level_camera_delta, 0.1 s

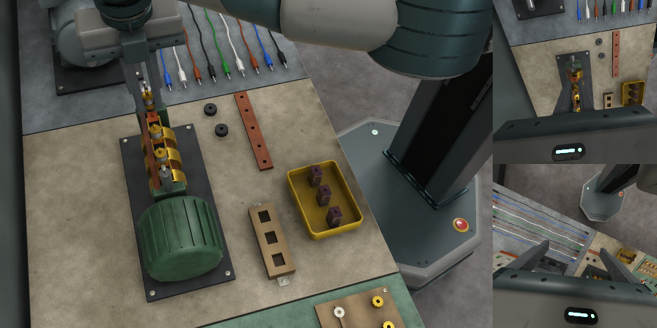R 60 364 834, 0 100 0, 52 0 -85, 128. L -140 576 477, 0 100 0, 96 0 27, 16. Camera 763, 1 85 53, 100 -2 0

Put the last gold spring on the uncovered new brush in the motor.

R500500500 L501508501500500500484
